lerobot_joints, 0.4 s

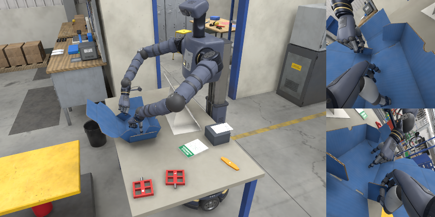R joints 70 37 -101 87 90 -28 -47, 552 -88 890, 27 -2 -96, 8 100 1, 0, tips 16 43 102, 18 57 108, 6 45 62, -10 42 56, -22 42 51. L joints 69 32 -109 87 82 -24 -16, 493 54 837, 0 0 -100, -33 94 0, 53, tips 14 -1 125, 16 -93 126, 6 -43 72, -9 -40 64, -21 -39 58. Torso joints 801. Base. Camera 634 1272 1720, -22 -83 -51, -96 28 -5
{"right_j1.pos": 70.5, "right_j2.pos": 37.3, "right_j3.pos": -100.9, "right_j4.pos": 87.2, "right_j5.pos": 89.6, "right_j6.pos": -28.3, "right_j7.pos": -46.8, "right_grip.pos": 0, "right_thumb_x.pos": 16.5, "right_thumb_y.pos": 43.1, "right_thumb_z.pos": 101.7, "right_index_x.pos": 18.5, "right_index_y.pos": 57.3, "right_index_z.pos": 108.0, "right_middle_x.pos": 6.4, "right_middle_y.pos": 45.0, "right_middle_z.pos": 62.1, "right_ring_x.pos": -10.4, "right_ring_y.pos": 42.4, "right_ring_z.pos": 55.8, "right_little_x.pos": -22.1, "right_little_y.pos": 41.8, "right_little_z.pos": 50.5, "left_j1.pos": 68.7, "left_j2.pos": 32.5, "left_j3.pos": -108.8, "left_j4.pos": 87.3, "left_j5.pos": 82.2, "left_j6.pos": -23.6, "left_j7.pos": -16.4, "left_grip.pos": 55, "left_thumb_x.pos": 14.4, "left_thumb_y.pos": -0.7, "left_thumb_z.pos": 125.0, "left_index_x.pos": 15.6, "left_index_y.pos": -93.4, "left_index_z.pos": 126.1, "left_middle_x.pos": 5.9, "left_middle_y.pos": -43.4, "left_middle_z.pos": 72.5, "left_ring_x.pos": -9.5, "left_ring_y.pos": -40.1, "left_ring_z.pos": 64.1, "left_little_x.pos": -21.2, "left_little_y.pos": -39.4, "left_little_z.pos": 58.0, "t1.pos": 800.5, "forward.pos": 0.0, "left.pos": 0.0, "turn_left.pos": 0.0}

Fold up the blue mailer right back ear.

{"right_j1.pos": 69.2, "right_j2.pos": 38.2, "right_j3.pos": -105.5, "right_j4.pos": 91.4, "right_j5.pos": 78.5, "right_j6.pos": -22.8, "right_j7.pos": -37.3, "right_grip.pos": 0, "right_thumb_x.pos": 21.1, "right_thumb_y.pos": 61.1, "right_thumb_z.pos": 92.2, "right_index_x.pos": 23.5, "right_index_y.pos": 34.1, "right_index_z.pos": 89.0, "right_middle_x.pos": 6.4, "right_middle_y.pos": 44.8, "right_middle_z.pos": 62.2, "right_ring_x.pos": -10.6, "right_ring_y.pos": 42.6, "right_ring_z.pos": 55.7, "right_little_x.pos": -21.6, "right_little_y.pos": 41.8, "right_little_z.pos": 50.4, "left_j1.pos": 67.7, "left_j2.pos": 32.0, "left_j3.pos": -109.0, "left_j4.pos": 85.5, "left_j5.pos": 83.8, "left_j6.pos": -23.3, "left_j7.pos": -18.5, "left_grip.pos": 53, "left_thumb_x.pos": 15.3, "left_thumb_y.pos": -1.8, "left_thumb_z.pos": 125.0, "left_index_x.pos": 15.4, "left_index_y.pos": -91.0, "left_index_z.pos": 126.1, "left_middle_x.pos": 6.0, "left_middle_y.pos": -43.5, "left_middle_z.pos": 69.2, "left_ring_x.pos": -10.4, "left_ring_y.pos": -41.1, "left_ring_z.pos": 62.6, "left_little_x.pos": -21.3, "left_little_y.pos": -39.4, "left_little_z.pos": 56.0, "t1.pos": 798.1, "forward.pos": 0.0, "left.pos": 0.0, "turn_left.pos": 0.0}
